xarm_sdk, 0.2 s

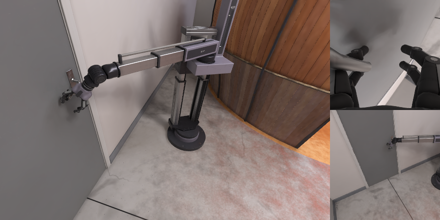R 407 -1002 934, -10 -68 -73, 37 66 -66, 60, tips 18 -38 147, 18 38 147, -18 38 147, -18 -38 147. Camera 1215 -746 1484, -74 27 -62, 29 96 7
arm.set_servo_cartesian([406.5, -1001.5, 934.1, -137.9, 10.6, 160.3])
arm.set_gripper_position(402)
arm.move_thumb(18.4, -37.8, 147.0)
arm.move_index(18.4, 37.8, 146.6)
arm.move_middle(-18.4, 37.8, 146.6)
arm.move_ring(-18.4, -37.8, 146.6)

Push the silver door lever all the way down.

arm.set_servo_cartesian([403.5, -998.7, 927.8, -140.0, 10.8, 159.9])
arm.set_gripper_position(390)
arm.move_thumb(18.4, -36.3, 146.4)
arm.move_index(18.4, 37.6, 146.8)
arm.move_middle(-18.4, 37.6, 146.8)
arm.move_ring(-18.4, -37.6, 146.8)
